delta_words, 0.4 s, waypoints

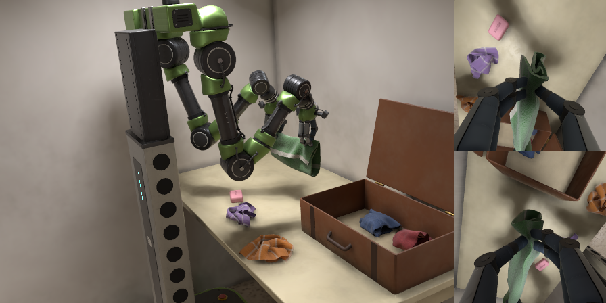R 263 527 1637, 0 100 -1, -61 0 -79, 5, tips 0 -13 144, 12 8 146, -12 10 146. L 155 529 1797, 0 100 0, 81 0 59, 7, tips 0 13 146, 12 -11 146, -12 -11 146. Base. Camera 815, -3 31 95, 100 9 0

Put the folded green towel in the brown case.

R right 1 near 4 tipaway 0 close 5t500515493i500488495m500487494 L right 1 near 4 tipaway 0 close 7t500482492i500512495m500514494 B492428499
